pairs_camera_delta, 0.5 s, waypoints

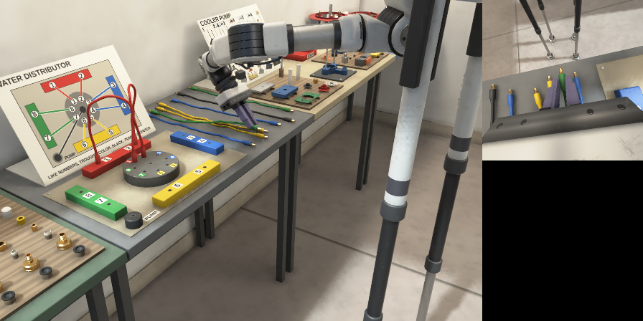R 31 -114 1443, 54 84 0, -57 37 -73, 12. Base. Camera 641, -2 -88 -47

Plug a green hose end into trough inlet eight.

position x=-16 y=-74 z=-46 rotation rx=+1.2 ry=-7.7 rz=+31.4 grip=-12 | base forward=+0 left=+0 turn_left=+0.0
